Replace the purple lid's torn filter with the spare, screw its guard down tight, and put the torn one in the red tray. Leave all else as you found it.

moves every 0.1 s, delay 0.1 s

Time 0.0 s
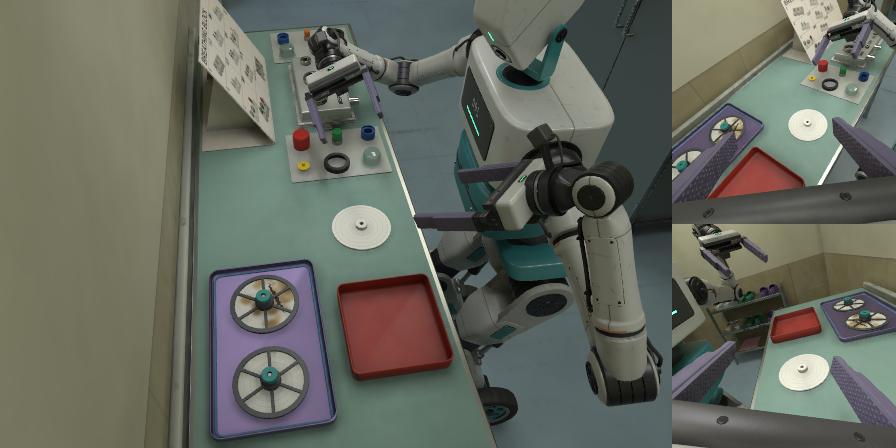C548 R512693495524525406410541488128e552719584 L546666413437558551564502577128e609691344

hold
R500498500 L500497500
R500491500e500491500 L500491500e500491500
R500482500e500482500 L500483500e500483500
R500476500e499477500 L500477500e500477500
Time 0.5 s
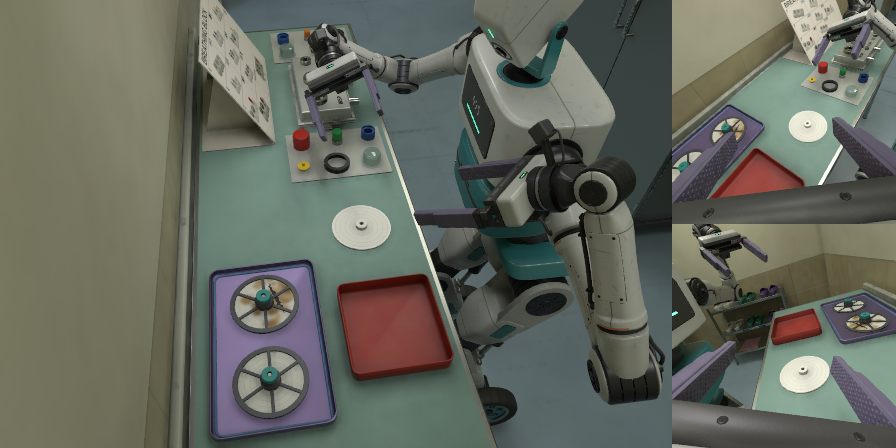C548 R512690495524525406410541488128e552717584 L546662413437558551564502577128e608689344

R500474500e498477500 L500474500e499473499
R500476500e499478500 L500476500e499476499
R500479500e500479500 L500479500e500479500
R500480500e501480500 L500480500e501480500
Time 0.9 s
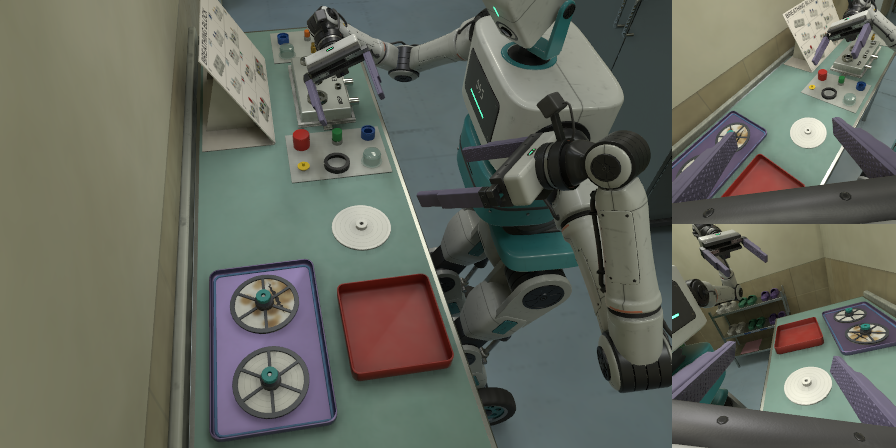C548 R512678495524525406410541488128e551705584 L546651413437558551564502577128e608676344

R500484500e502481500 L500483500e501484501
R500491500e503487500 L500491500e501492502
hold
hold
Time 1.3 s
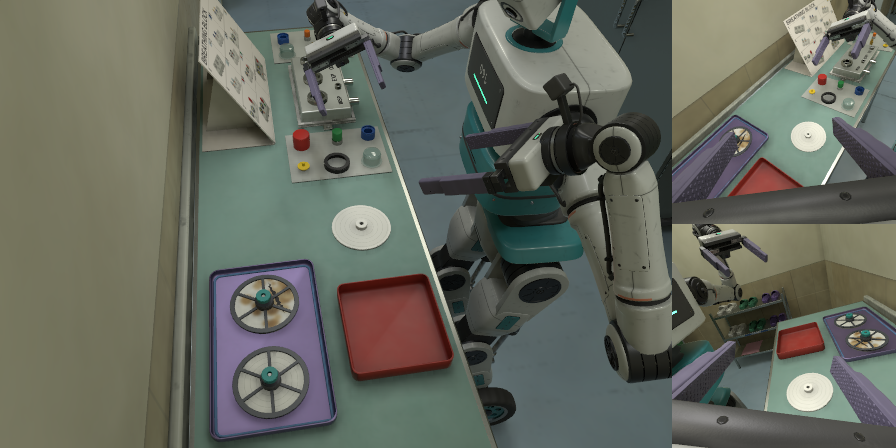C548 R512674495524525406410541488128e552699584 L546646413437558551564502577128e609672344

hold
hold
L500500500500500500460
L496504501500501501460
L490510501500504502460
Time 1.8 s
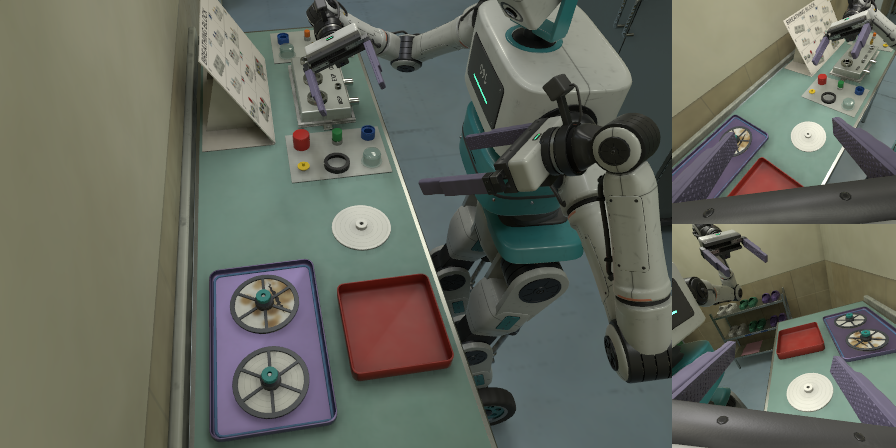C548 R512674495524525406410541488128e552699584 L546646413437558551564502577128e609672344

L480519502501507503460
L472528502501509504460
L467534503501511505466
L464537503501512505500
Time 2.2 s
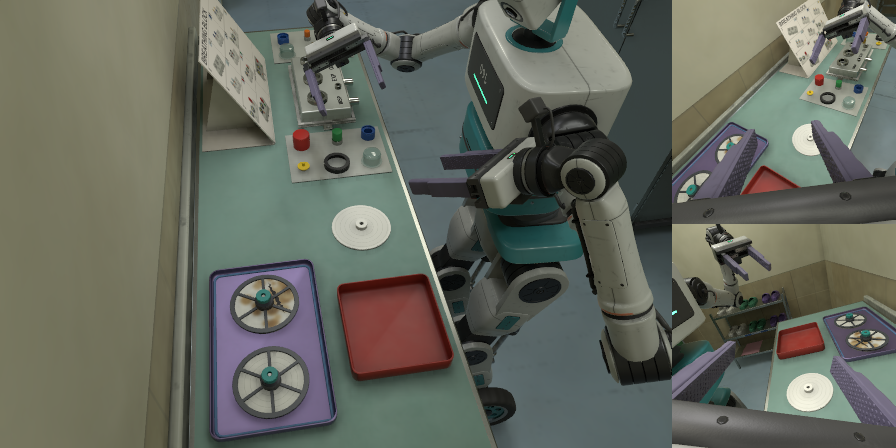C548 R512674495524525406410541488128e552699584 L536656414440554559573505569052e611683349

L463538503501513506500
L463538503501513506500
L463538502501512506500
R500500499500500500460 L462537502501512506500
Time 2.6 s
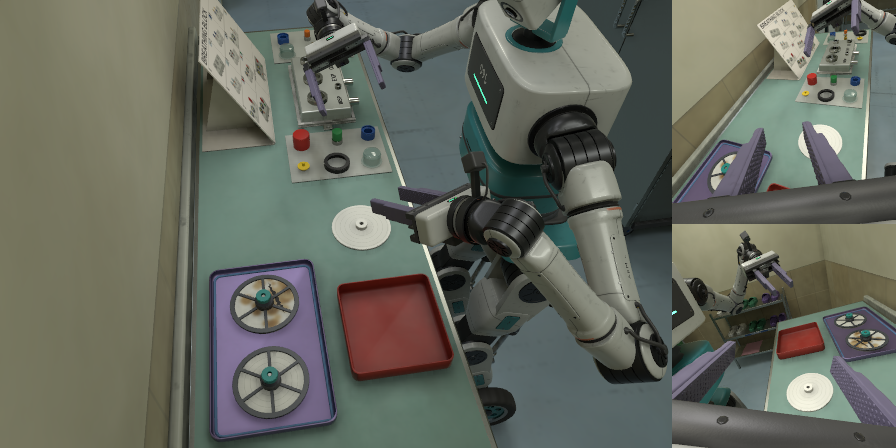C548 R512674495524525406410541488128e552699584 L522671416449549571583509555050e611687351

R498503495501501500460 L461536501501512506500
R495506489502503501460 L460534500500511506500
R491512478503506503500 L465529498495507501500
R488518467504508504460 L470523496490501495500
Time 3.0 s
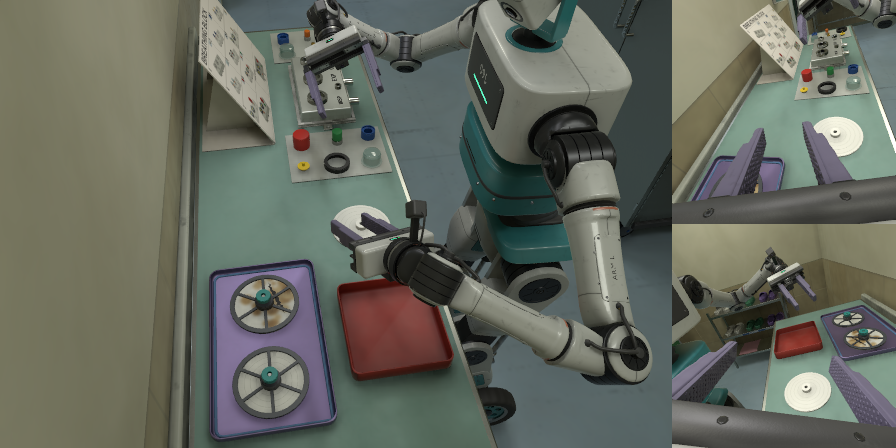C548 R511675492522527406409541491113e552700583 L506687417459544580591515538050e602685349

R485522461506510505460 L474520494486497491500
R483524457506511506460 L476519493484496490500
R482525456506512506460 L477517492484495490500
R482525456507512505466 L477516493484495490500
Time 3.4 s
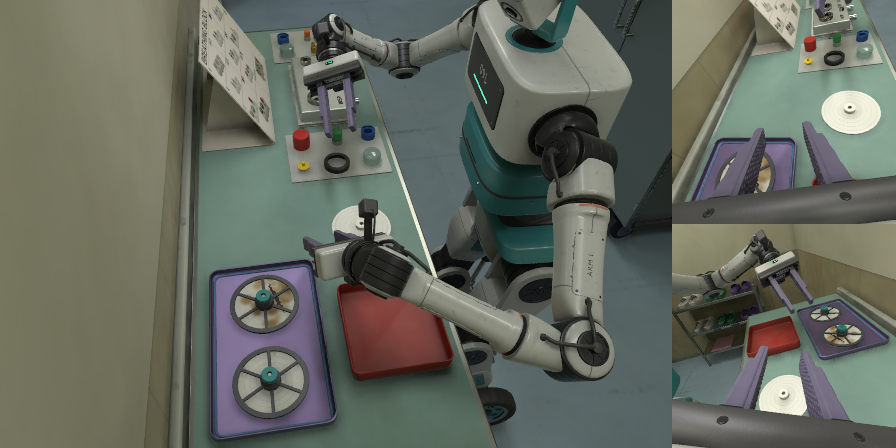C548 R504684476507535407406534506034e549702578 L494696415465562570593512536050e586680349

R482524456507512505500e490507474 L477515493484495490500
R482524456507513506500e491508469 L476515493484495490500
R482525456507513506500 L476514492484496489500
R482524456506512506500 L477513492484496489500
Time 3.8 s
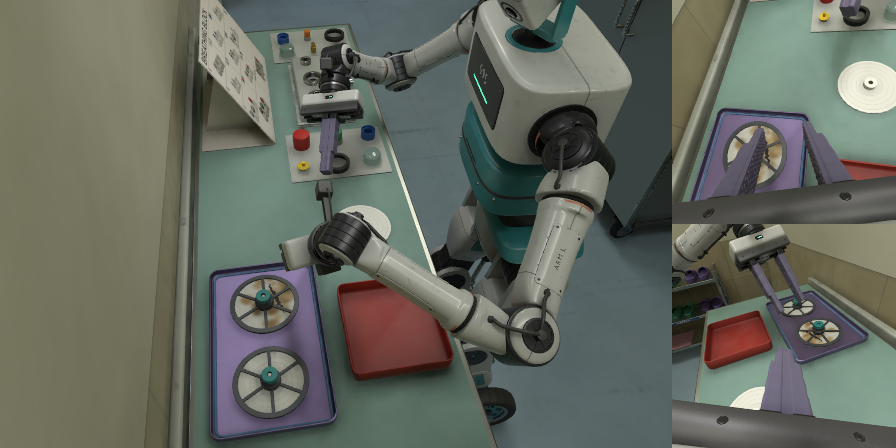C548 R496695457487545411407526526000e545705566 L484703412472582551591507540050e568678355

R482524457506512506500 L477513492484496490500
R482525457507512505500 L477513492484496490500
R482525457507512505500 L478513492484496490500
R482524458507513506500 L479513493485496491500
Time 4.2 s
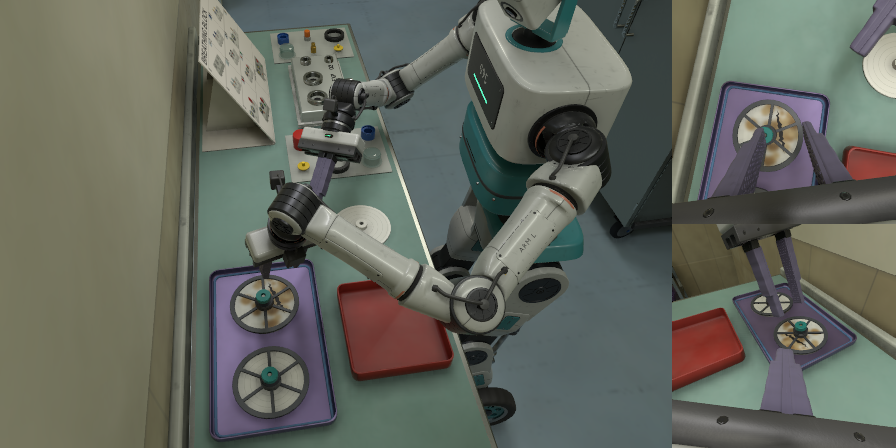C548 R487707435467552421412513546000e541707545 L472710408486596525590501544050e546672370

R484523462506512506500 L483514494485496491500
R487521467506510505500 L489515495487497492500
R491519480504508503500 L495512496490498495500
R496514492503505502500 L499509497494498497500
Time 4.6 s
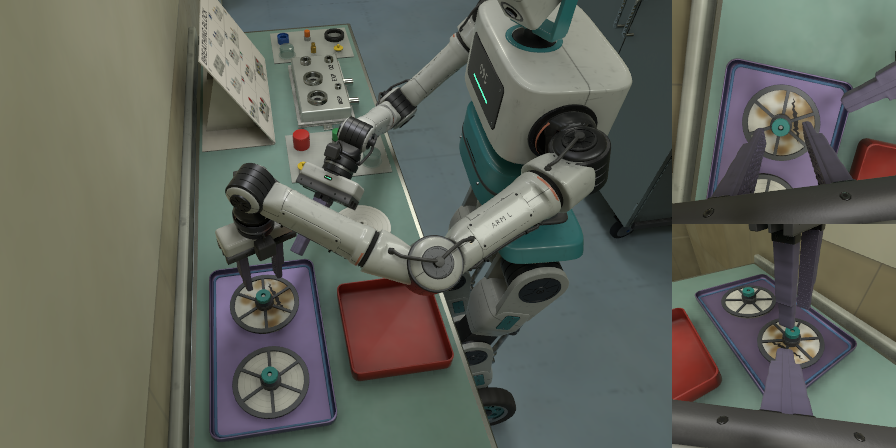C548 R481716420452556433420502560000e542707528 L466716406498600504587499549050e536667381

R499509498 L500504499497499499500
hold
L500500501
hold
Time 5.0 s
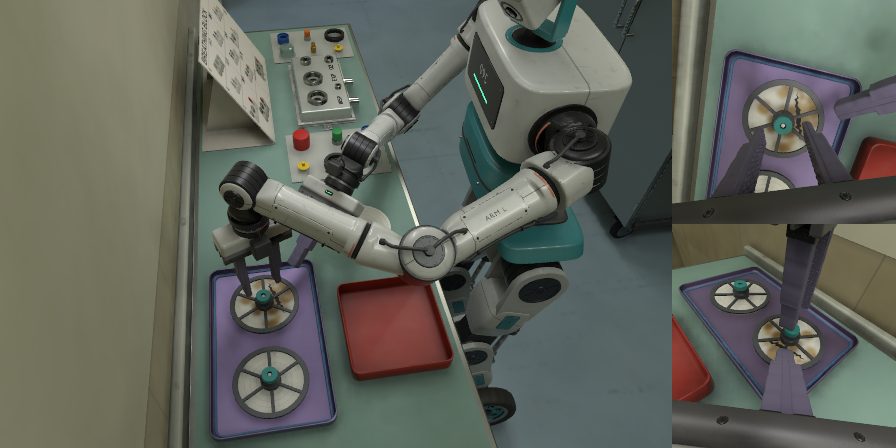C548 R480720419449557435422500562000e543708527 L466717405500600500587500550050e536667382

L500501500500500500492
R500504500 L500507499
R499510499 L500513499
R499518499 L500519499
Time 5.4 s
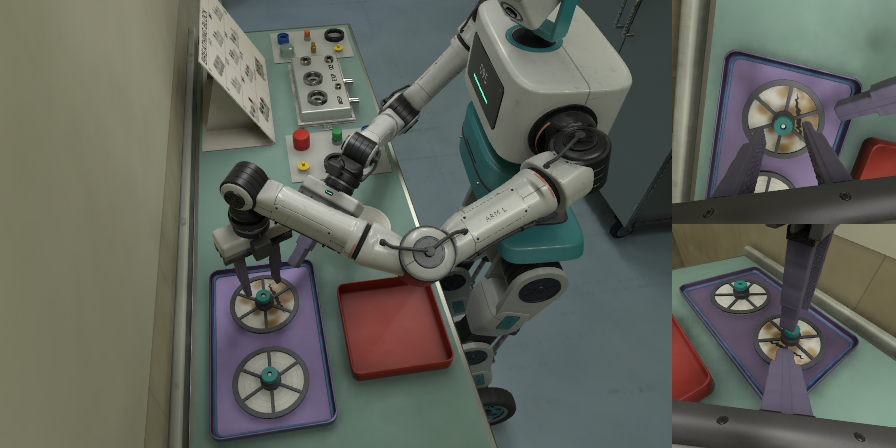C548 R480721419449556435422500562000e543708527 L466720405500600500587500550042e536668382

R500523499 L499521499
R500521500 L500518499
R500516501e501502505 L500512500
R500511500e498499505 L500505500
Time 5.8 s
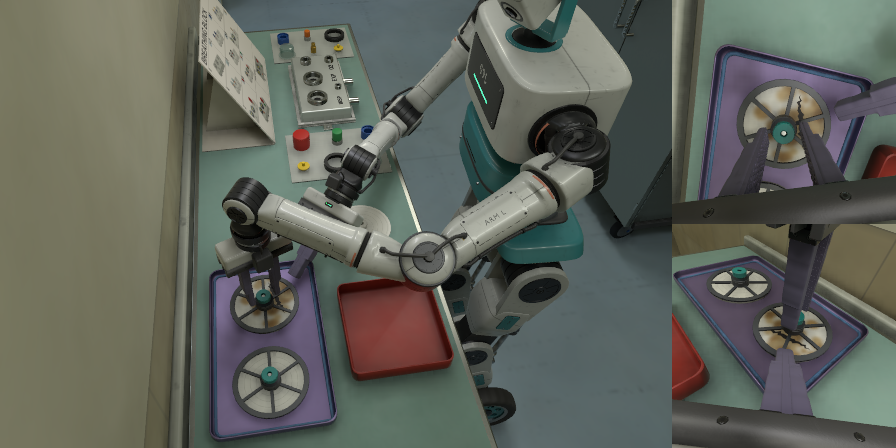C548 R480729418449557435422500562000e545710528 L466727405500600500587500550042e537671382

R500507500e497498504
R500504500e498499502
Re500500501
hold
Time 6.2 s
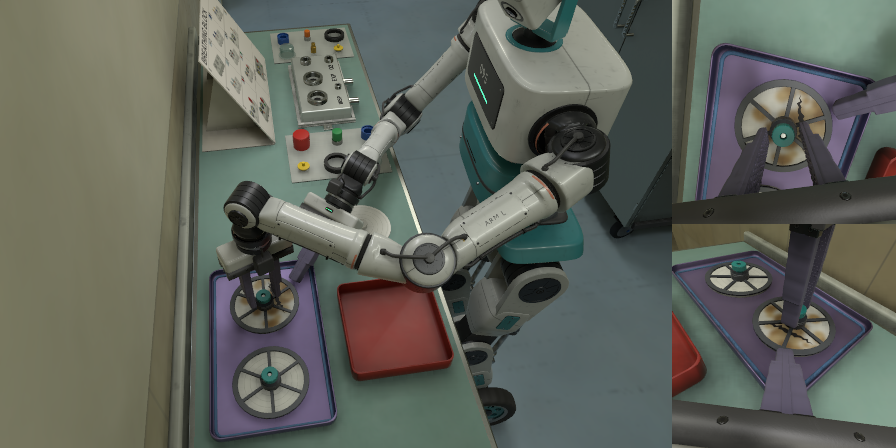C548 R480731418449556435421500562000e544710529 L466728405500600500587500550042e537671382

L500501500500500500476
L500501500
hold
hold
L500500500500498500500
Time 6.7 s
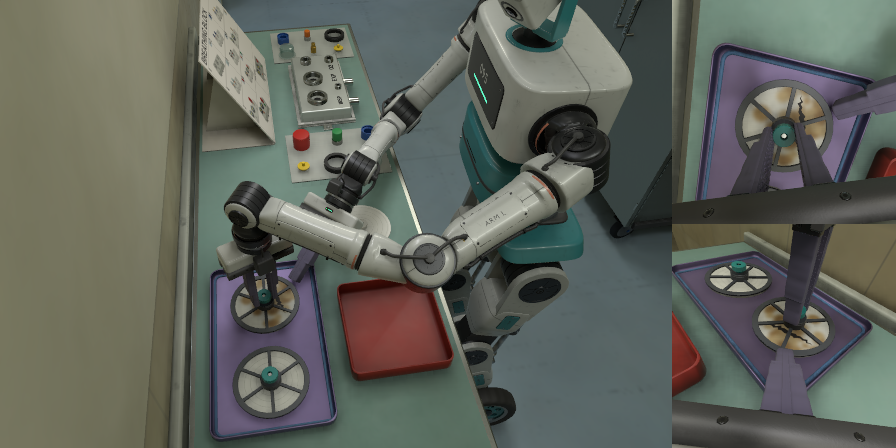C548 R480731418449556435421500562000e544710529 L466728405500600500587500550027e537672382

L500500500501487500500
L500500500501473500500
L500500500500461499500
L500500500500453499500e499506506
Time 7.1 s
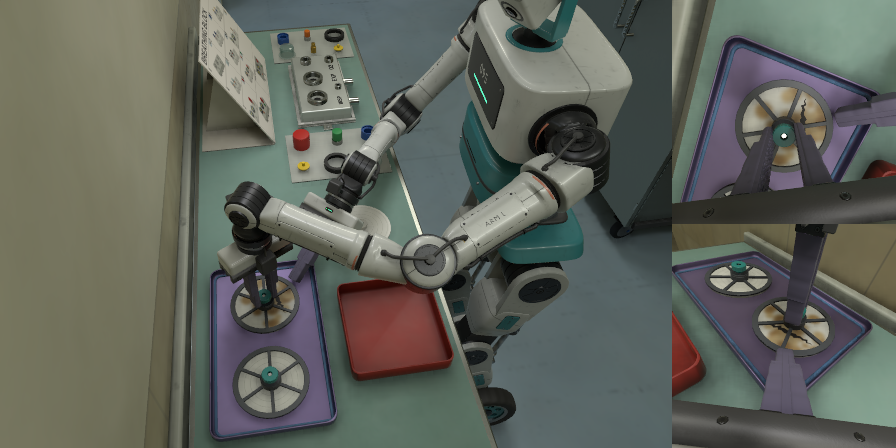C548 R480731418449556435421500562000e544710529 L466728405500600500575500566027e537672382

L500500500500451500500
L500500500500450500500
L500500500500450500500
L500500500500450500500
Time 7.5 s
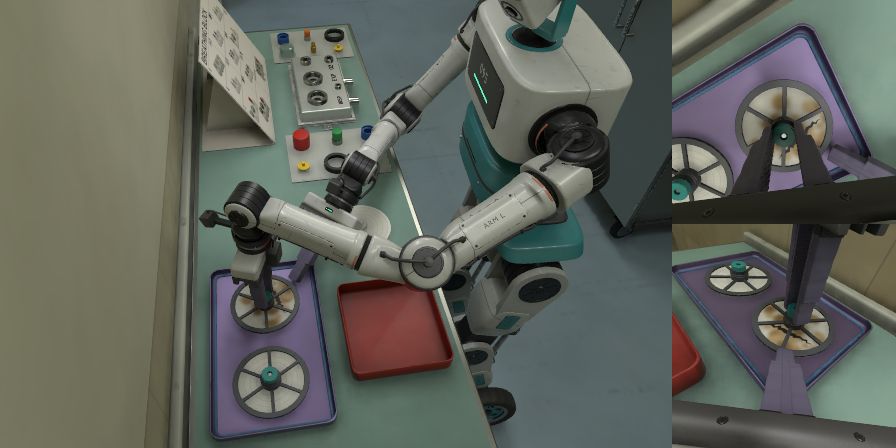C548 R480731418449556435421500562000e544710529 L466728405500600500502500600027e537675385

L500500500500450500500
L500500500500450500500e500507505
L500500500500450500500
L500500500500450500500
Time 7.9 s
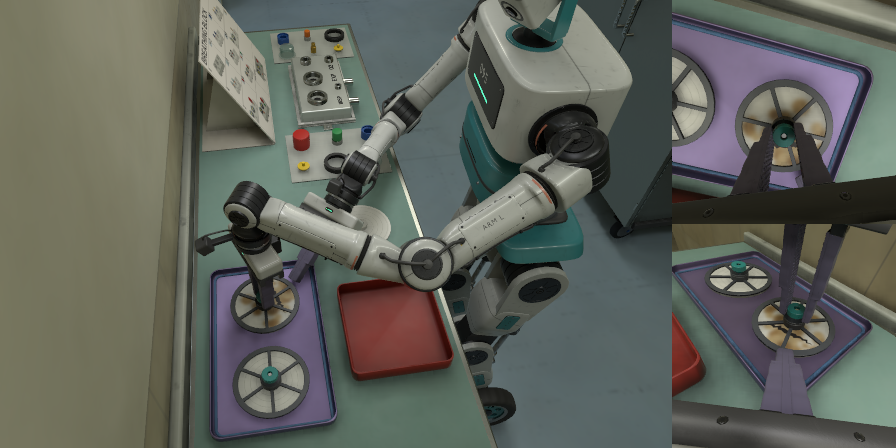C548 R480731418449556435421500562000e544710529 L466728405500600500433500574027e537677387

L500500500500450500500
L499500500500450500500e500501501
L499500500500450500500
L500500500500450500500e500498498
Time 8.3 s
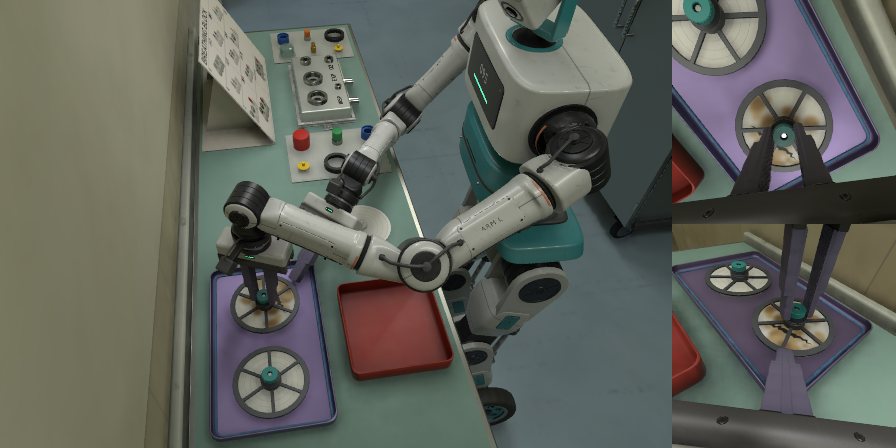C548 R480731418449556435421500562000e544710529 L466728405500600500402500518027e537678387

L500500500500450500500
L500500500500452500500
L499500500500460500500
L499500500500470500500
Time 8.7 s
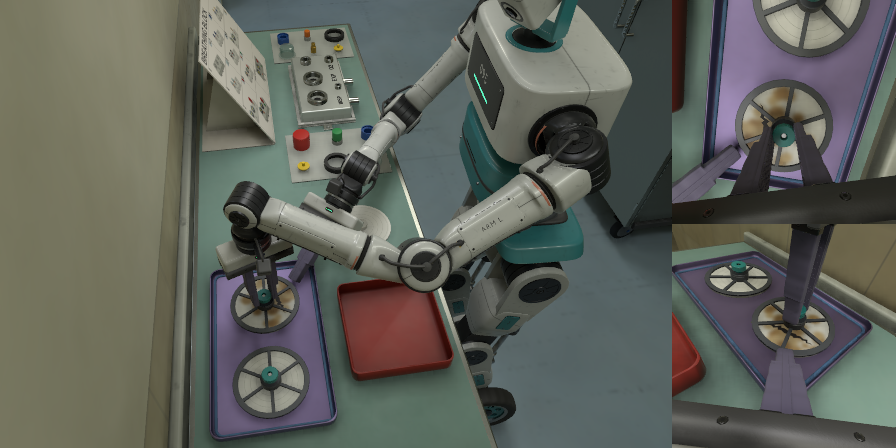C548 R480731418449556435421500562000e544710529 L466728405500600500416500446027e537679388

L499500500500483500500
L499500500500494500500
hold
hold
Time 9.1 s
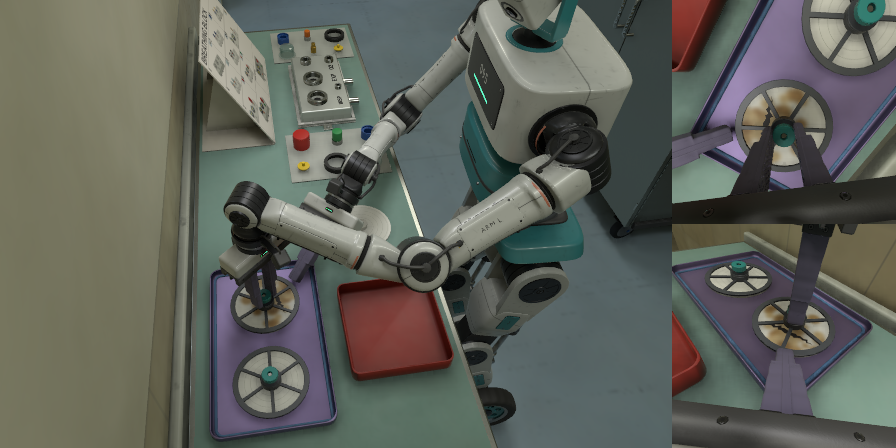C548 R480731418449556435421500562000e544710529 L466728405500600500435500424027e537680389

L499500500500500500511
hold
hold
L500500500
L500500500500508500500
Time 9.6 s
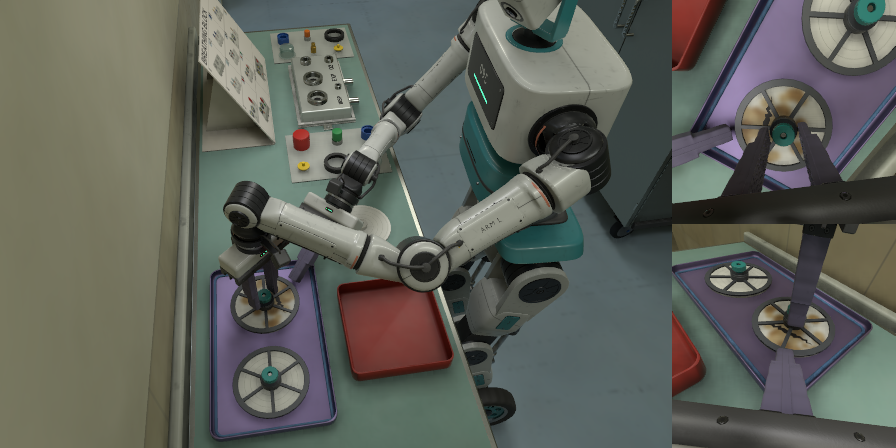C548 R480731418449556435421500562000e544710529 L466728405500600500435500424038e536679389

L500500500500521500500
L500500500500534500500
L500501500500545500500
L500501499500551500500
